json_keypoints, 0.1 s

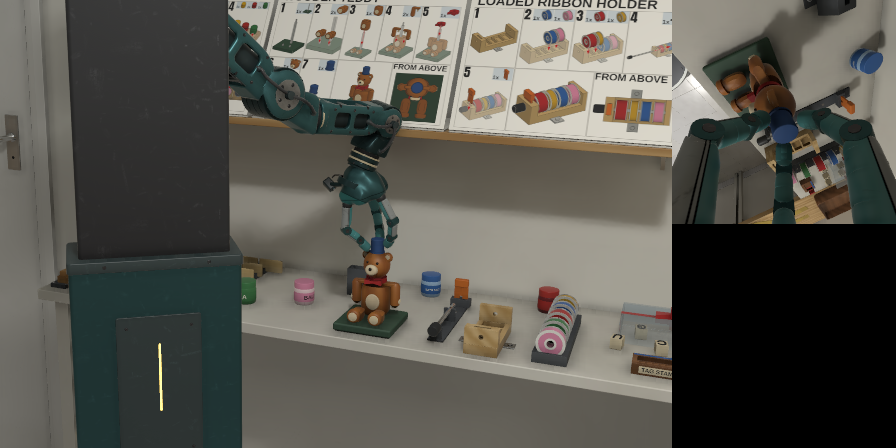R 283 -473 173, 1 -30 -95, 2 -95 30, 33, tips 0 -25 152, 21 12 153, -21 12 152. Base. Camera -1352 99 641, 93 -28 -24, -28 -96 2
{"arm": {"points": [281.9, -437.2, 287.7, 282.5, -448.1, 165.3, 283.6, -498.2, 181.0], "thumb": [0.0, -24.8, 152.3], "index": [21.3, 12.3, 152.7], "middle": [-21.1, 12.2, 152.4]}, "base": [0.0, 0.0, 0.000]}

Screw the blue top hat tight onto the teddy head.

{"arm": {"points": [266.5, -442.0, 288.5, 271.6, -451.5, 166.1, 296.5, -495.2, 181.9], "thumb": [0.0, -24.3, 151.6], "index": [21.1, 12.3, 152.3], "middle": [-20.9, 12.2, 152.0]}, "base": [-0.1, 0.0, 0.000]}
